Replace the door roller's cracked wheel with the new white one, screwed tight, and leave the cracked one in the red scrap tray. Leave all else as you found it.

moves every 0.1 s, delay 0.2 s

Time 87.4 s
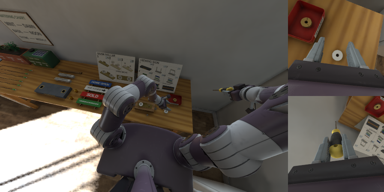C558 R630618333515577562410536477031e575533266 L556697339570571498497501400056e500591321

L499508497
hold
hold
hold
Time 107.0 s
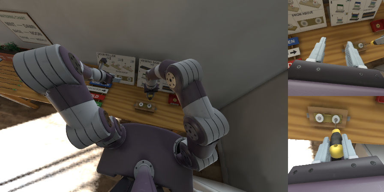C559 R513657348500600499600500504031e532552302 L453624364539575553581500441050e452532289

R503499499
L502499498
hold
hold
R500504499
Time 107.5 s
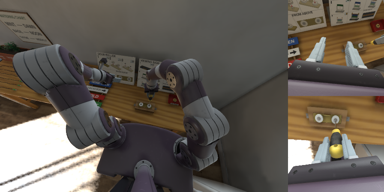C559 R513657348500600499600500504031e532552303 L453624364539575553581500441050e452532289

R500509499
R500508499
R501504499
hold
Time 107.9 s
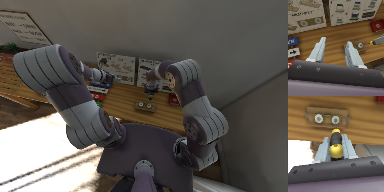C559 R513660348500600499600500504031e532553304 L453624364539575553581500441050e452532289

hold
hold
R500502498
R500504498499504500500
R500502499500523500500
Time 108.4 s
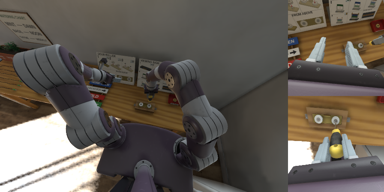C559 R513661348500600499600500504031e531554304 L453624364539575553581500441050e452532289

R499501499500543500500
R499502499500553500500
R499502499501555500500
R499503500501555500500
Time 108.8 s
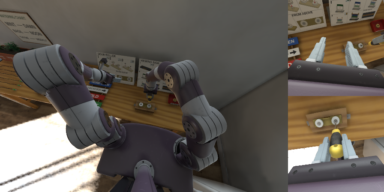C558 R512661348500600498592499461031e531554305 L453624364539575554581500441050e452532289

R499503501500555501500
R500503501500555501500
R500504501501555501500
R500504501501554501500
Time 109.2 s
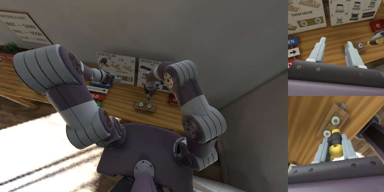C558 R512661349499600499533499406031e531555305 L453624364539575554581500441050e452532289

R501503501501553501500
R501503501501552501500
R501503501501552501500
R501503501501552500500
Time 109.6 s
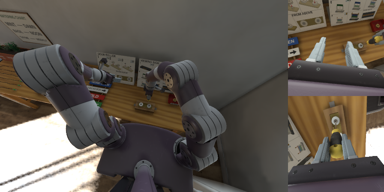C558 R512662350499600500454500411031e531555305 L453624364539575554581500441050e452532289

R502503501501551500500
R503503501501552501500
R503503500501552501500
R503503500501552500500
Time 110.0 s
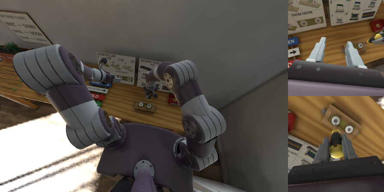C558 R512662350500600501405500469031e531555305 L453624364539575554581500441050e452532289

R503503500501552500500
R503503499502552500500
R503503498502552500500
R503503498501552500500
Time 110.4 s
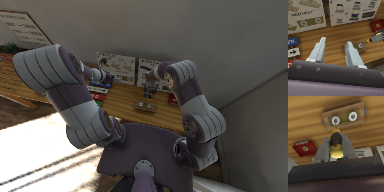C558 R513662350501600501411500546031e531555305 L453624364539575554581500441050e452532289

R502503499501552500500
R502503498501552499500
R502503498501552499500
R502503497501552500500
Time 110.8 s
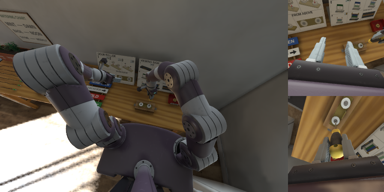C558 R514662350502600500470500595031e531555305 L453624364539575554581500441050e452532289

R501503497501552500500
R501503497501552499500
R500503498500548499500
R501503498500530500500
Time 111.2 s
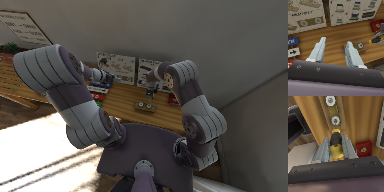C558 R514662349502600499547500588031e531555305 L453624364539575554581500441050e452532289

hold
hold
R501503499
R501502499
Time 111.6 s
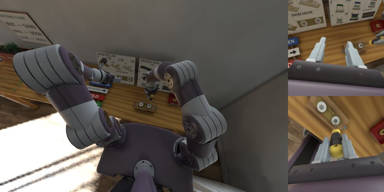C558 R513662348501600499575500566031e531555305 L453624364539575554581500441050e452532289

R501499499500496500500
R501495498500489500500
R501494499500471500500
R502496500500455500500
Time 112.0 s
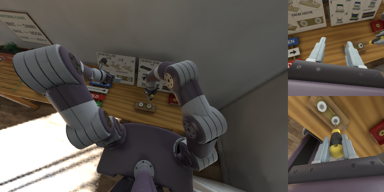C559 R513661348501600499570500572031e531554304 L453624364539575553581500441050e452532288

R502499501500448500500
R501499501500448501500
R500499501499448501500
R500499501500447500500
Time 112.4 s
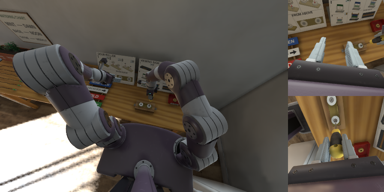C559 R514661349502600500503500600031e531554304 L453624364539575553581500441050e452532289

R500499500500447500500
R499499500500447500500
R499499500500447500500
R499499499499447500500
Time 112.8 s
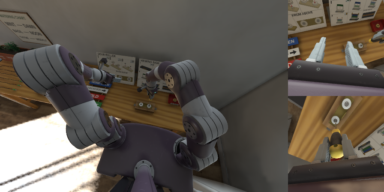C559 R513661350501600501430500571031e531554304 L453624364539575553581500441050e452532289

R499499499499447500500
R499499499500447500500
R499499498500447500500
R499499498500447500500
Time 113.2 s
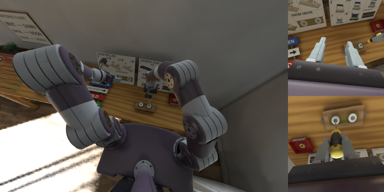C559 R512661350500600502400500498031e531554304 L453624364539575553581500441050e452532288

R499499498500447500500
R500499497499447500500
R500499497499447500500
R500499497500447501500
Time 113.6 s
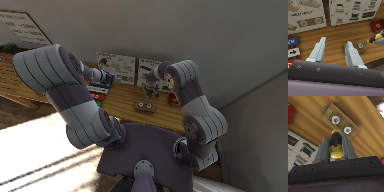C559 R512661349499600501433500426031e531554304 L453624364539575553581500441050e452532289

R500498497500447501500
R501498496500447500500
R501499496500447500500
R502499497500447500500
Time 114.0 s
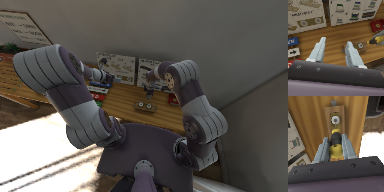C559 R511660348498600499507499400031e531554304 L453624364539575553581500441050e452532289

R502499498500447500500
R502500498500451500500
R502503498500469501500
R501505498500493501500
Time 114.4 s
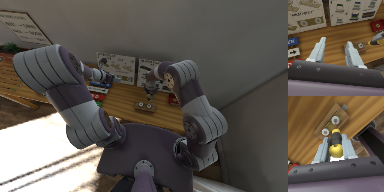C559 R512661348499600498576499435031e531554304 L453624364539575553581500441050e452532289

R500503499501521500500
R499502500500543500500
R499502501500553500500
R500502501501555501500
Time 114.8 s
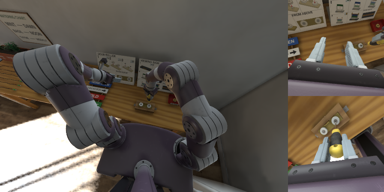C558 R512662348499600499559499419031e531555305 L453624364539575554581500441050e452532289

R501502500501555501500
R501502501501555501500
R501502501500555500500
R501502501500556500500
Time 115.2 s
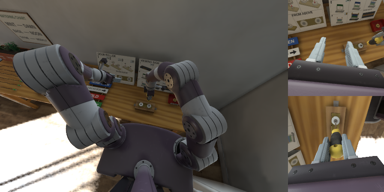C558 R512662349498600500480500402031e531555305 L453624364539575554581500441050e452532289

R501502501501555500500
R502502500501555500500
R503502500501555501500
R503502500501555501500
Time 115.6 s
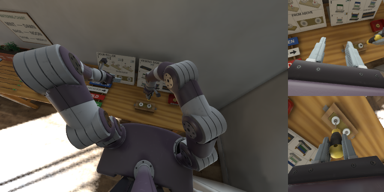C558 R512662350500600501414500448031e531555305 L453624364539575554581500441050e452532289

R503502500501555500500
R502502500501555500500
R503502499501555500500
R503502498501555500500
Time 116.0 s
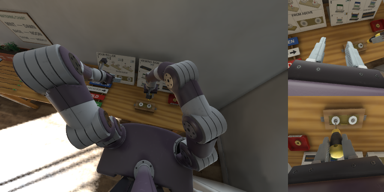C558 R513662350501600501404500528031e531555305 L453624364539575554581500441050e452532289

R503502498501555500500
R503502498501555500500
R502502498501555500500
R502502497501555500500
